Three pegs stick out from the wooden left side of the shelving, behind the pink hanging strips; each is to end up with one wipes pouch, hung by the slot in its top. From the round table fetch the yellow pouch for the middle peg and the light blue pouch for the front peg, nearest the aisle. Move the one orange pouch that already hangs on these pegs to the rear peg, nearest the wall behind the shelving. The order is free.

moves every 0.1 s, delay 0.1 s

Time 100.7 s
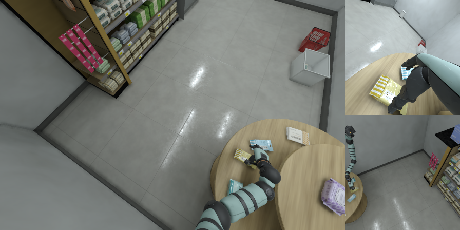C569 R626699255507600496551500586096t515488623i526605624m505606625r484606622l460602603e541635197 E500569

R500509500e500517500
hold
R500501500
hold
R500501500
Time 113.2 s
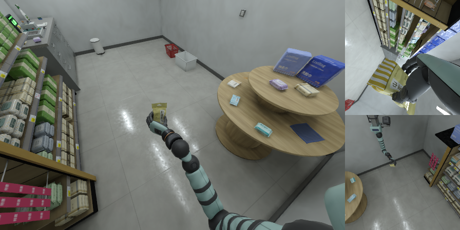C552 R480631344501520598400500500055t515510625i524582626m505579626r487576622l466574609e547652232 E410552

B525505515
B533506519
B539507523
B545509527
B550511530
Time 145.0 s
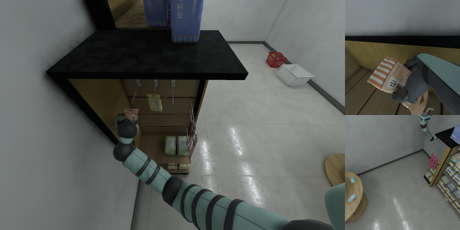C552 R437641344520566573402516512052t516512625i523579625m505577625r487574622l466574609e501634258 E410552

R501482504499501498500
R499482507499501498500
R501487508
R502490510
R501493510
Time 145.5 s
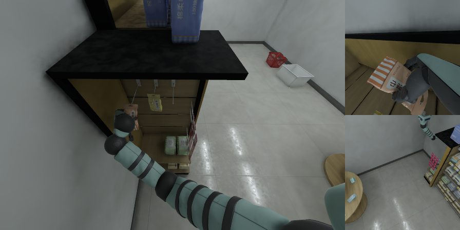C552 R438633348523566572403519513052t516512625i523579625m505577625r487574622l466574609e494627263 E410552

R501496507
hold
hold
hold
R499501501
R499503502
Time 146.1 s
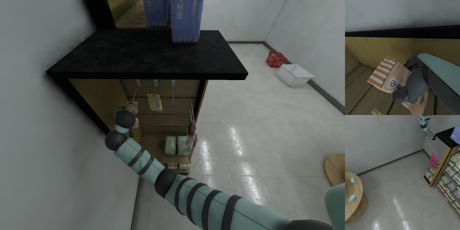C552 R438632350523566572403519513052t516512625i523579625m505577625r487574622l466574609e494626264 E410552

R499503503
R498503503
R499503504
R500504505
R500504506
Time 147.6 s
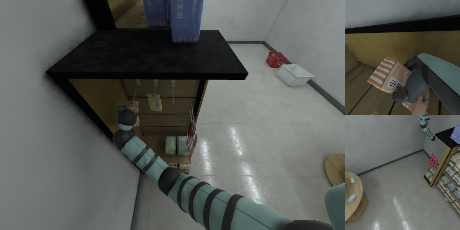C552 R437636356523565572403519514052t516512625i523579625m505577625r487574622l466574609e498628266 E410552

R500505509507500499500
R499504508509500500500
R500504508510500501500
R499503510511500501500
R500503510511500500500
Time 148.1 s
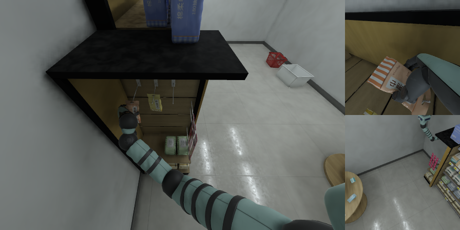C552 R437638361523554581403517517051t516512625i523579625m505577625r487573622l466574609e501631264 E410552

R500502511511499500500
R500503511511499500500
R501504512511500500500
R500502513511500500500
R501502514510500499500
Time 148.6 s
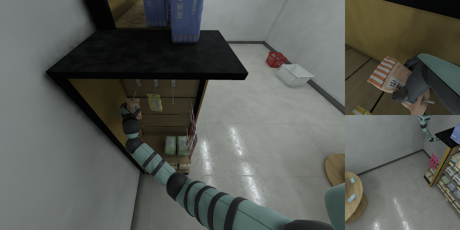C552 R437639368523536590403513520051t516512625i523579625m505577625r487574622l466574609e505635262 E410552

R500501515508500500500
R500501516508500500500
R500501517508500500500
R500501517508500500500
R500501516508499500500
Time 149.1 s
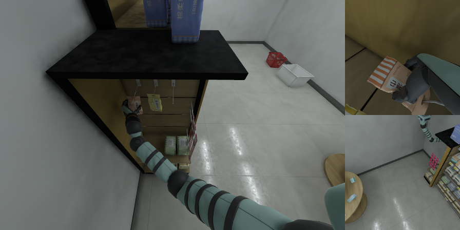C552 R438639377524521595403510522051t516512625i523579625m505577625r487573622l466574609e506634264 E410552

R500501515507499500500
R501500510505500500500
hold
hold
hold
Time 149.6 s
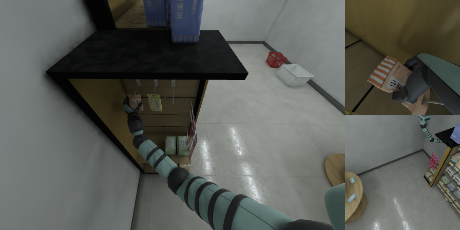C552 R438639382523512597403508522051t516512625i523579625m505577625r487573622l466574609e506633267 E410552

Rt499503500i500500501m500502501r500501500l500501500
Rt499494501i501509502m500510501r499511501l498509500
Rt499484500i501515501m500520500r498521500l496519498
Rt499482499i502516500m500521500r498518500l496521496
Rt500484498i501514499m500516499r498518499
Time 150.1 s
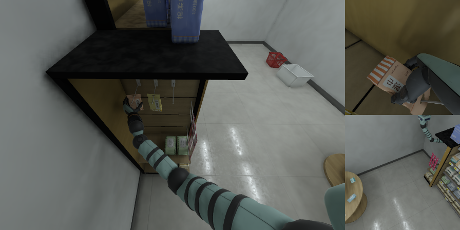C552 R438639382523512597403508522081t515498625i525594627m505595626r485591623l463591608e506633267 E410552

Rt500492499r499511499
R500501500t500498499l499504498
Rt500501501
R500501493
R500502480
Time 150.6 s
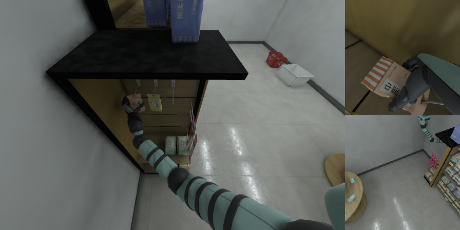C552 R438639381523512597403508522096t515491624i526602626m505602625r484602622l461600604e507634266 E410552

R499503468
R500502461
R500500458499500500500
R501499458497499500500
R502495459494498502500t500499500i500501500m500501500r500501500
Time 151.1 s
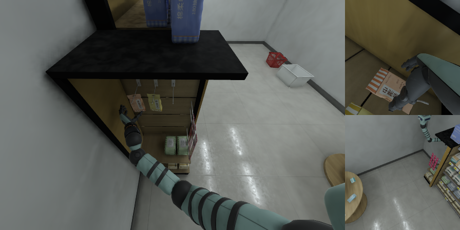C552 R437640362522514597403509521096t515491624i526602626m505602625r484602622l461600604e510640256 E410552

R503492459489497503500
R503490460487496504500t500498500i500502500m500502500r500502500l500501500
R503488462486495504500
R504489463485494504500t500499500i500502499m500502500r500502500l500501499
R503488464485494504500
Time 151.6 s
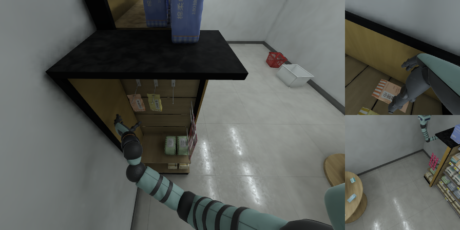C552 R439635337511538592401505510096t515489623i526604625m505605625r484604622l461600605e516645245 E410552

R504489464485495504500t500499500i500502500m500502500r500502500l499503499
R504489465485495504500
R503491471487496503500
R500495486
R499498498498500500500
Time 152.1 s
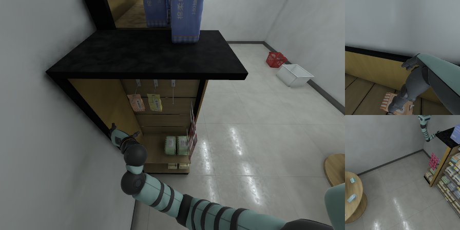C552 R440631320501558581400500501096t515488623i526604625m505606625r484606622l460602603e512644244 E410552

hold
hold
hold
hold
B498500500
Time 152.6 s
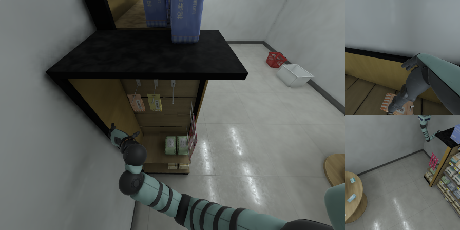C552 R440631321501559581400501501096t515488623i526604625m505606625r484607622l460602603e511643244 E410552

B493499498
B484497497
B475495495
B468494493
B461493492
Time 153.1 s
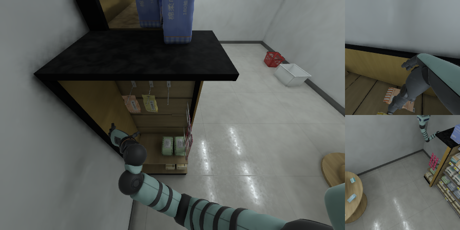C552 R440631321501559581400501501096t515488623i526604625m505606625r484607622l460602603e509643244 E410552

B454492491
B448491489
B444490488
B440490488
B437489487
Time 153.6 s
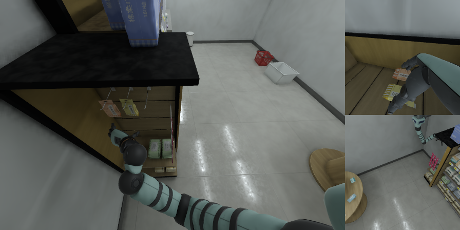C552 R440631321501559581400501501096t515488623i526604625m505606625r484607622l460602603e508643243 E410552

B434489486
B433489486
B433489486
B434488486
B436489487
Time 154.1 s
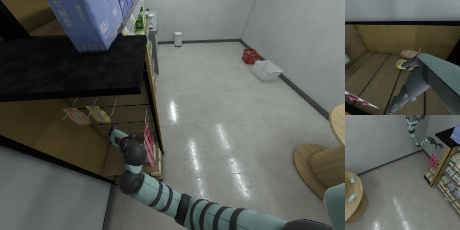C552 R440631321501559581400500501096t515488623i526604625m505606625r484607622l460602603e507643243 E410552

B439490488
B442490488
B447490489
B453492490
B459493491
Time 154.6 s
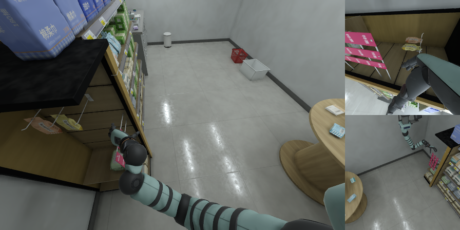C552 R440631321501559581400501501096t515488623i526604625m505606625r484606622l460602603e508643243 E410552

B466494493
R499500500 B474495495
B482497496
B490498498
B495498499
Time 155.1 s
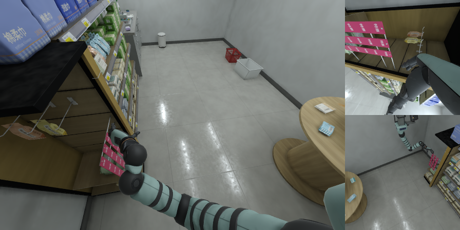C552 R440631321501559581400501501096t515488623i526604625m505606625r484606622l460602603e511643244 E410552

B494496496
B487491491
B479485486
B471480482
B464476478
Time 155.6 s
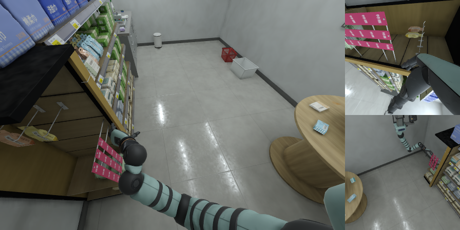C552 R440631321501559581400500501096t515488623i526604625m505606625r484606622l460602603e511643244 E410552

B458472474
B453469470
B449467468
B446465466
B445463465
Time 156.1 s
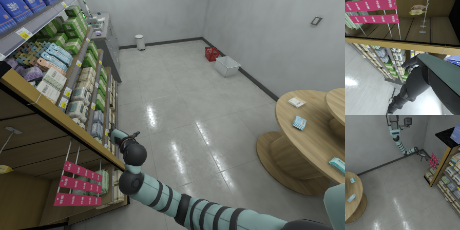C552 R440631321501559581400500501096t515488623i526604625m505606625r484606622l460602603e508643241 E410552

B445463465
B445464466
B447465467
B450467468
B454470470
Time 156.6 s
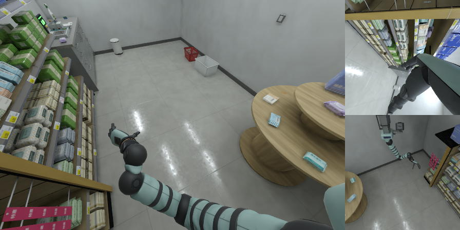C552 R440631321501559581400500501096t515488623i526604625m505606625r484606622l460602603e508643241 E410552

B459473474
B465477478
B472481482
B480486487
B488491492
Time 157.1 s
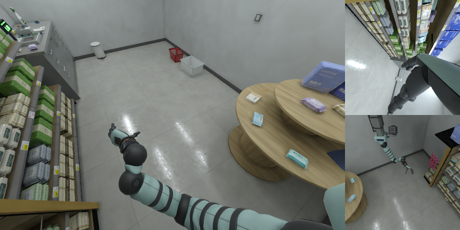C552 R440631321501559581400501501096t515488623i526604625m505606625r484606622l460602603e510643243 E410552

B495496496
B497496497
B493490494
B487482489
B482474484
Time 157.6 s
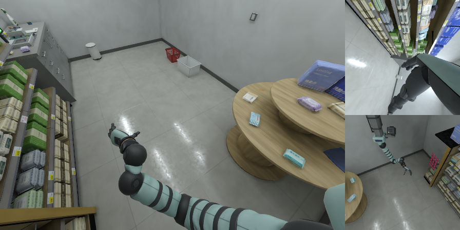C552 R440631321501559581400501501096t515488623i526604625m505606625r484606622l460602603e511643244 E410552

B477466479
B473460475
B469456473
B466452470
B464448468
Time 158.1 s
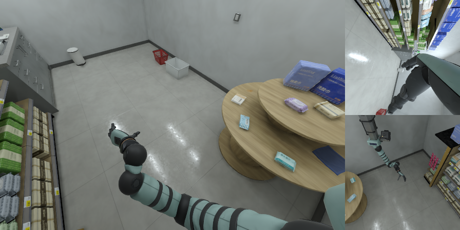C552 R440631321501559581400500501096t515488623i526604625m505606625r484606622l460602603e509643241 E410552

B462446466
B462446465
B462446466
B463447467
B464449468
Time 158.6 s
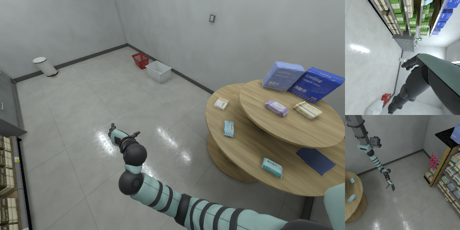C552 R440631321501559581400500501096t515488623i526604625m505606625r484606622l460602603e509643240 E410552

B467453470
B470457473
B474463476
B479469480
B484476485
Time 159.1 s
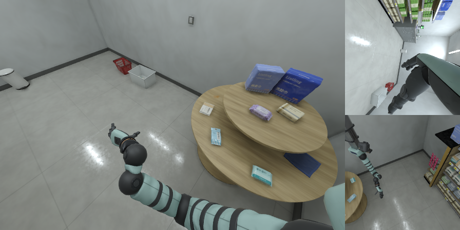C552 R440631321501559581400500501096t515488623i526604625m505606625r484606622l460602603e510643242 E410552

B489483490
B494491494
hold
hold
R510502518502502499500 B500500500
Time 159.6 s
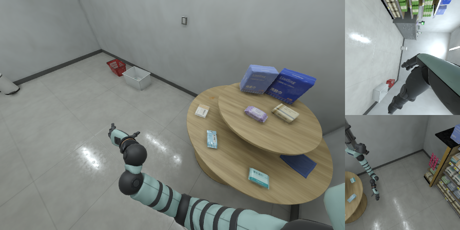C552 R440631321501559581400500501096t515488623i526604625m505606625r484606622l460602603e511643244 E410552

R521503538503504497500
R526504545503505496500
R523503542504505497500
R525505541504505497500
R527506541503505496500
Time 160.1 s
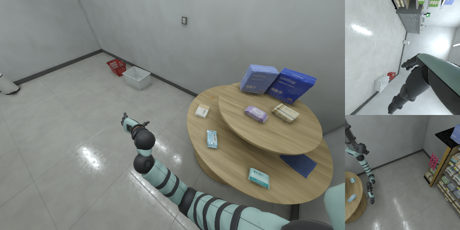C552 R452633341511554584401506509096t515488623i526604625m505606625r484606622l460602603e516644250 E410552

R527507540503505497500
R528508538502505497500
R530510536502504497500
R530510535502504497500
R533513532500504497500
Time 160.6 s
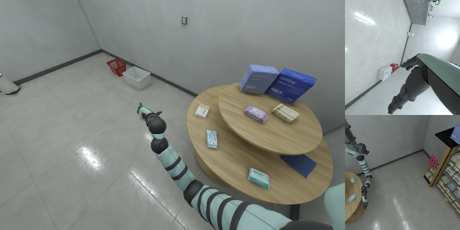C552 R470638364523549584403512520096t515488623i526604625m505606625r484606622l460602603e524644258 E410552

R533514531500503498500
R535515529500503498500
R537517526499503498500
R537518524498503498500
R538520522497503498500
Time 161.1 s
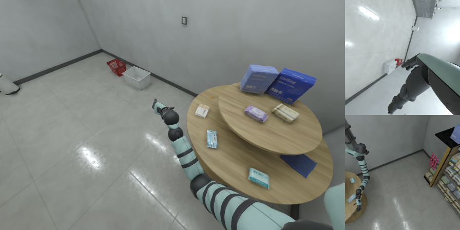C552 R488646379530549582405516525096t515488623i526604625m505606625r484606622l460602603e531644263 E410552

R539520519497502499500
R540521516497502500500
R541523512496502500500
R540524510495502501500
R541524507495503501500
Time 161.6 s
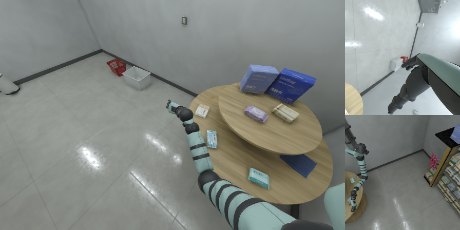C552 R511658388534554577406519528096t515488623i526604625m505606625r484606622l460602603e540644267 E410552

R541524504495502501500
R541526500494502502500
R541525498493502503500
R540525494493502503500
R540525491493502504500
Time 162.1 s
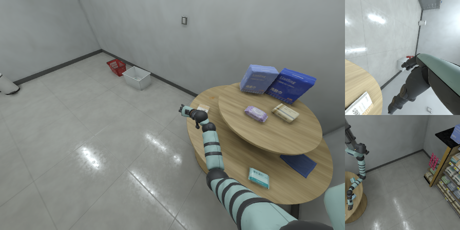C552 R536674387535565568407519530096t515488623i526604625m505606625r484606622l460602603e551644268 E410552

R538526486493502505500
R538525484493503505500
R537525481492503506500
R535524479492502507500
R534522475492502507500
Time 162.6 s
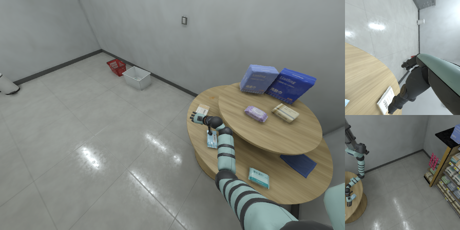C552 R557689377530577556406513532096t515488623i526604625m505606625r484606622l460602603e561644266 E410552

R532522472492503507500
R530521469492503508500
R528520467491502509500
R528519466491503509500
R526517468492503508500
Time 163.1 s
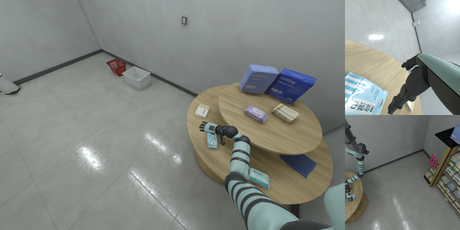C552 R573700359519589542407503536096t515488623i526604625m505606625r484606622l460602603e570644262 E410552

R515511480495501505500
hold
R499500501
hold
R501502500
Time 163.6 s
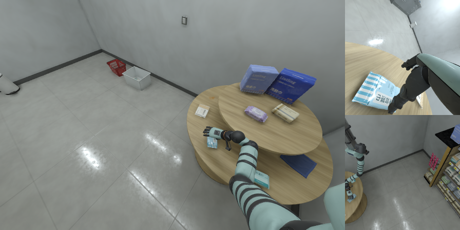C552 R577703353515591538407500536096t515488623i526604625m505606625r484606622l460602603e573643262 E410552

R506512503
R511523505
R512525505
R510522504
R507520503
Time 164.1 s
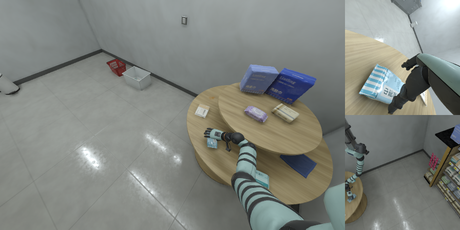C552 R581713355515591538407500536096t515488623i526604625m505606625r484606622l460602603e575641264 E410552

R505519502
R503518502
R502515501
R501508501
hold
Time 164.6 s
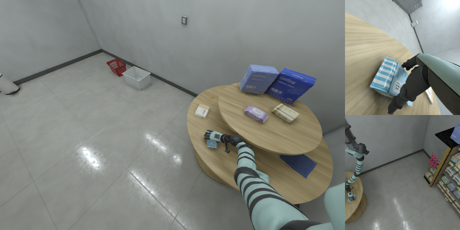C552 R583723356515591538407500536096t515488623i526604625m505606625r484606622l460602603e579638269 E410552

hold
hold
Rt500503501i500499500m500498500r500498500l500499501
Rt500507501i500495500m500495500r500495500l501496502
Rt500510501i499493500m500491500r501492500l501494503
Rt500511500i499491499m500490500r501490500l502492504
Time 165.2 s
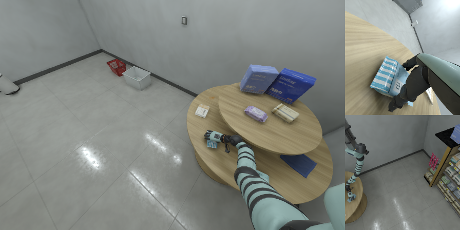C552 R583722356515591538407500536090t515495625i525598626m505601625r484601622l461599605e579638269 E410552

Rt500510500i499491500m500489500r501489500
Rt500511500i499490500m500489500r501489500l501495502
Rt500506500i499495500m500489500r501489500l501495502
Rt500507500i500496500m500495500r500496500l502493502
Ri500495500m500495500r500496500l502492501
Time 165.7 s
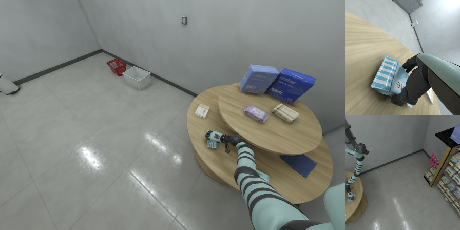C552 R583722356515591538407500536068t515505624i524588625m505588625r486586622l463591608e579638269 E410552

Rt500504500i500498500m500499500r500496500l502493501
Rt500511500i500495500m500497500l501496500
Rt501518499i499492500m500495499
Rt501519499i499491500m500494499r500498500
Rt501517498i499490499m500493499r500497500l501497500
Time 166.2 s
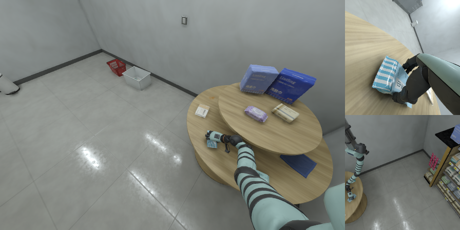C552 R583722356515591538407500537057t515513624i524584626m505587625r486583622l465582610e579638269 E410552

Rt500512499m500493500r500495500l501495500
Rt500507499m500493500r501494500l501495500
Rt500504500i500495500r501494500l501496500
R500499499t500502500i500497500l501497500
R498490499t500502500
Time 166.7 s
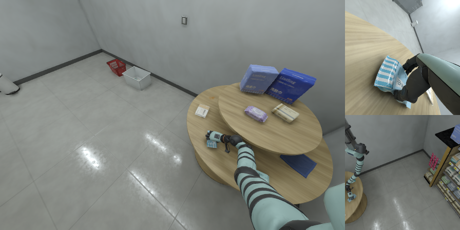C552 R583722356515591538407500536051t515515624i524580625m505582625r487576622l466576610e579638269 E410552

R494479497t500502500m500497500
R487473495t500503500i500498500
R481473492t500503500m500498500
R472473491
R464473491502499500500i500498500
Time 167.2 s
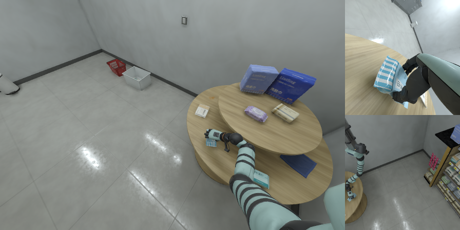C552 R574708353515591538407500537055t515511625i524581625m505582626r487575622l466575610e571644261 E410552

R459475497506497500500t500504500
R458478505509495499500
R457480513513494498500
R456481516515493497500
R457480513516493497500
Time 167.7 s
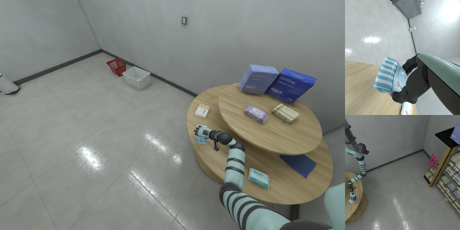C552 R550696357514582556404498527056t515511625i524581625m505582626r487575622l466575610e560649252 E410552

R458478512517493497500
R459477508517493497500
R460475505517493498500
R461473502517494498500
R462472500517494498500
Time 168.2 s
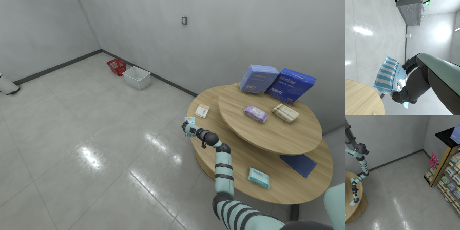C552 R530683362510562578401496515056t515511625i524581625m505582626r487575622l466575610e553651245 E410552

R463470496517495497500i500498500
R465468494517496497500
R466467490517495498500
R469465488518496499500
R471464485518497499500
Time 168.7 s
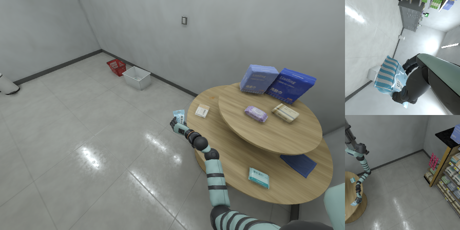C552 R508662359504529595400498504056t515511625i524581626m505582626r487575622l466575610e549652233 E410552

R473464483518497498500
R477462481517498498500
R479461478517499499500
R481461477517499500500
R484462477517499500500
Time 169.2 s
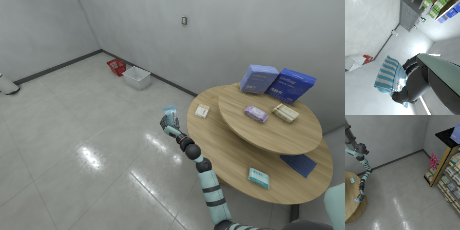C552 R496641349501500600400500501056t515511625i524581626m505582626r487575622l466575610e550652224 E410552

R491476485511500500500
R497492495
hold
hold
hold
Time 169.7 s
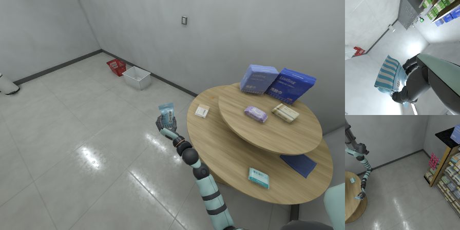C552 R492632344501487599400500501056t515511625i524581626m505582626r487575622l466575610e552652220 E410552

hold
hold
B501502501
B504508505
B508516510
B512523515
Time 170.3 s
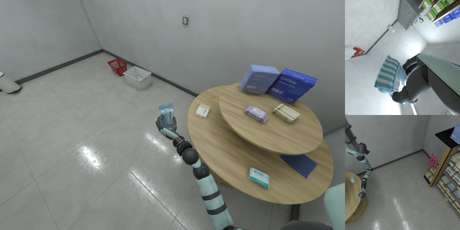C552 R492632344501487599400500501056t515511625i524581626m505582626r487575622l466575610e552652220 E410552

B516531520
B519538525
B522543528
B524548531
B526553534
